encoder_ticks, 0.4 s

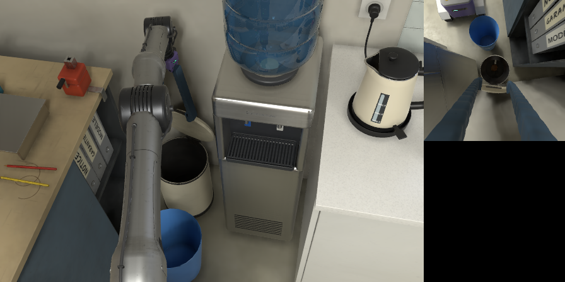R joints -15 79 32 0 68 30, 991 250 638, 1 0 -100, 26 96 0, 102. Torso joints 79. Camera -61 -232 2027, 55 18 -82, 22 -97 -7
1881,2947,2410,2045,2826,2390,102,79

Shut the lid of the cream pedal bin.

1882,2958,2424,2045,2792,2385,102,80
